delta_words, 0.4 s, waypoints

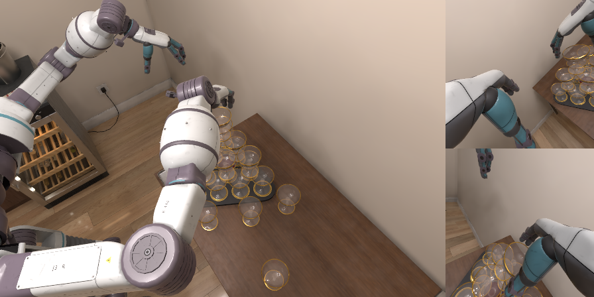R -100 783 701, 1 100 0, 45 0 89, 110, tips 22 -7 153, 30 123 155, 6 123 155. L -306 718 926, 0 100 0, -96 0 -29, 119, tips 21 13 152, 30 -130 154, 6 -130 154. Camera 1123, -9 81 58, 99 11 0

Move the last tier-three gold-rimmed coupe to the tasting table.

R left 1 down 4 close 2t500502500i500500500m500499500 L right 0
